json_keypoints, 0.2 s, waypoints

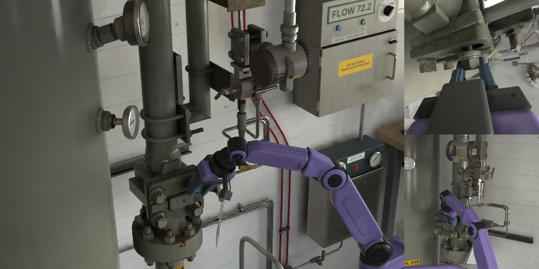R 578 195 1309, 57 -25 -78, -68 -68 -28, 31. Camera 150 1709 2285, 23 -86 -46, -97 -25 -3
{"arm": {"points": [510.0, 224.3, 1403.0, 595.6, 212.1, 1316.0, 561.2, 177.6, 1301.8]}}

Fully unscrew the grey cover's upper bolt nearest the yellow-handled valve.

{"arm": {"points": [515.0, 226.4, 1392.1, 593.2, 207.5, 1300.7, 564.4, 178.6, 1291.5]}}
